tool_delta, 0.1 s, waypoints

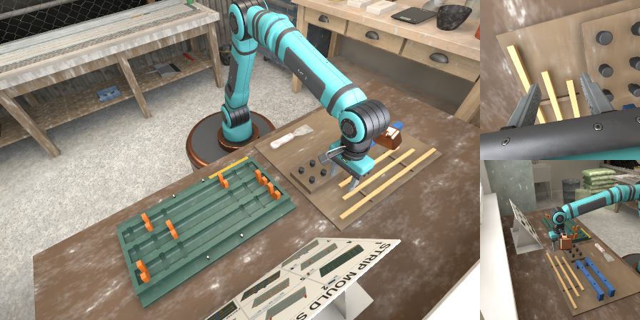R 249 609 447, 0 100 0, -54 0 84, 57. Base. Camera 695, -7 74 67, 100 9 0

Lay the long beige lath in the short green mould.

R483489500501500500471 B500500500
